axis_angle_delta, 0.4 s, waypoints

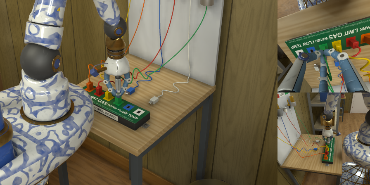R 353 -23 814, 0 -1 -100, 71 70 0, 2, tips 0 -9 146, 8 4 146, -9 4 146. Camera -647 -910 1717, 65 52 -56, 62 -78 0

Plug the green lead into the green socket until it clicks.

position: 0.0 0.0 -1.0; rotation: 0.41 0.35 0.84 0.2; gripper: 0.7; thumb: 0.0 -0.6 0.1; index: 0.3 0.4 0.1; middle: -0.2 0.3 0.1
